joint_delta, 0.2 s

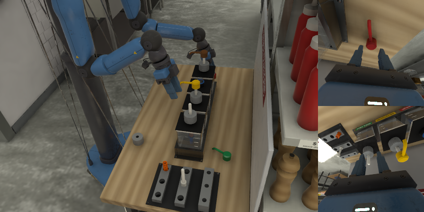R joints 2 -8 129 -2 -101 7, 434 -238 269, 34 -5 -94, 17 99 0, 34. L joints 6 3 78 1 -61 -1, 519 258 55, 34 3 -94, -8 100 0, 46. Torso joints 826. Base. Camera 656 -1042 920, -26 71 -65, 96 26 -10

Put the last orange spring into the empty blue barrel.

R595488449515545467500 L500500500499500501500 B500500500
